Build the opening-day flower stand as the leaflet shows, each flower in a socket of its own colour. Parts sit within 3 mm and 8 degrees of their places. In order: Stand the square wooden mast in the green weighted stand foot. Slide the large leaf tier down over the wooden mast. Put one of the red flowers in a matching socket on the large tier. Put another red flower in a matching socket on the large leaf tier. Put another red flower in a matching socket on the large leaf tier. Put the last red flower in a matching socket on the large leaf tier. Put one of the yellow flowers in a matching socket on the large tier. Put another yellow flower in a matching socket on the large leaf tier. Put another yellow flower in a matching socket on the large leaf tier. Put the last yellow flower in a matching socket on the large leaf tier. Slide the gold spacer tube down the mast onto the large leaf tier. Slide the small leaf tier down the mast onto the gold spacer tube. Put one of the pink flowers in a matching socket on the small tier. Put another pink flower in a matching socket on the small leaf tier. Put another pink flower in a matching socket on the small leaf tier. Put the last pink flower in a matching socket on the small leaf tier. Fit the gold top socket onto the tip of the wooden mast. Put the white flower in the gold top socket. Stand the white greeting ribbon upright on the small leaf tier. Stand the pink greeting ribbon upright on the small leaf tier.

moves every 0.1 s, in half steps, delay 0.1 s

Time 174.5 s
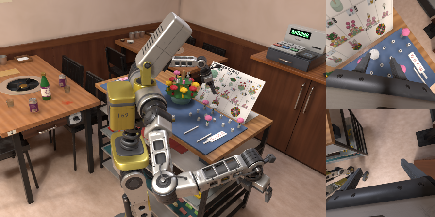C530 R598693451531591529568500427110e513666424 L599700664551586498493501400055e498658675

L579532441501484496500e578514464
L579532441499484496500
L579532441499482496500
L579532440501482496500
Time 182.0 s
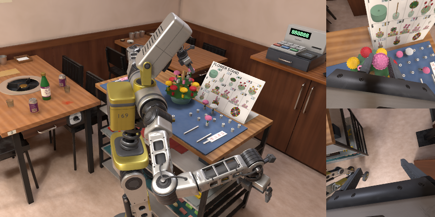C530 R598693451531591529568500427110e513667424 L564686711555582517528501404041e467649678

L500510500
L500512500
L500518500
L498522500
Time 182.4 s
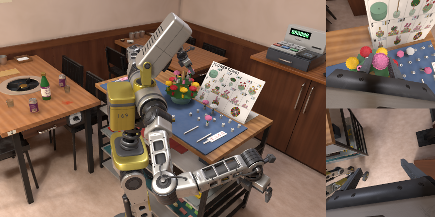C530 R598693451531591529568500427110e513667424 L564688711555582517528502404041e467649677

L498520500
L498516500
hold
hold
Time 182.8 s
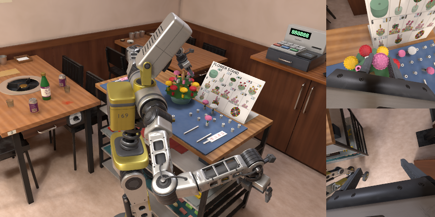C530 R598693451531591529568500427110e513667424 L564692711555582517528501404041e466649677

hold
hold
hold
hold
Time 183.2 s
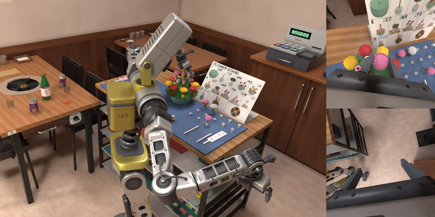C530 R598693451531591529568500427110e513667424 L564692711555582517528501404041e466649677

hold
L500502502500500502510
hold
hold
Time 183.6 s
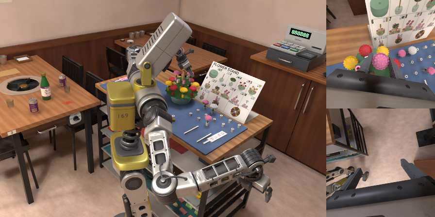C530 R598693451531591529568500427110e513667424 L564692711554582517528502404051e466649677

hold
L500496498
L500490498
L500478500
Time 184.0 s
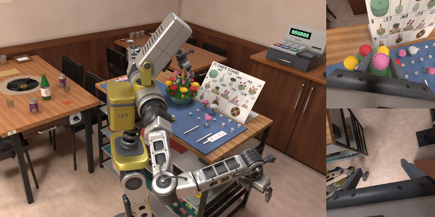C530 R598693451531591529568500427110e513667424 L564692711554582517528502404051e466649677

L500458500
L502444498500498500500
L508442492500494500500
L521454483498490502500
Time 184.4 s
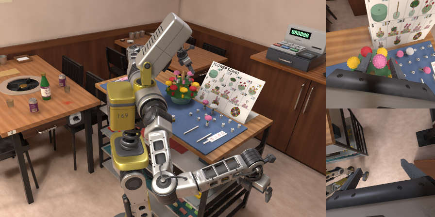C530 R598693451531591529568500427110e513667424 L564684711554582518528502404051e467649678

L534484468495484505500
L546512457495478507504
L556534449495474507500
L561546443493472508500e569512499
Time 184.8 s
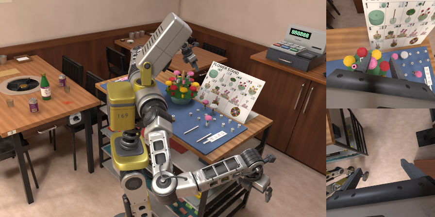C530 R597693451531591529568500427110e513667424 L570680705549584522539501408055e475651678

L559558444493472508500
L556564447493472508500
L549576452493474508500
L542580460495478507500
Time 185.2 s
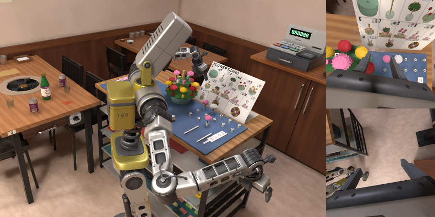C530 R597693451531591529568500427110e513666424 L584693692538589527559499419055e494656676

L530588469497484505500
L521590477498490502500
L513582487500494502500
L509566494500496500500
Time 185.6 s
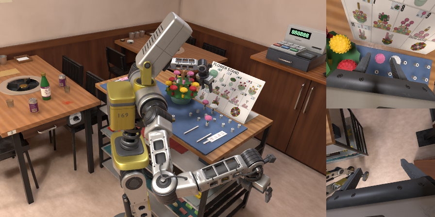C530 R598693451531591529568500427110e513666424 L590710686532590529567500426055e500661674

L503544497
L500526498
L500510500
hold
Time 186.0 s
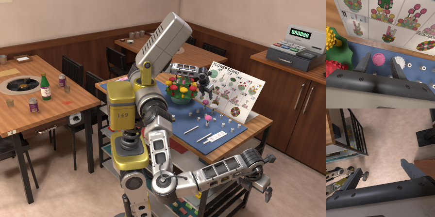C530 R598693451531591529568500427110e513666424 L591720685531590529569500427055e502665673

hold
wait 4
L498510500
L498524498498502500500e500500500
L498540498
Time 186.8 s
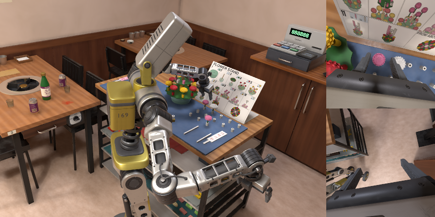C530 R598693451531591529568500427110e513666424 L591721685531590529568500427055e502665673

L498546500
L498544498500500502500
L500528500
L502512500
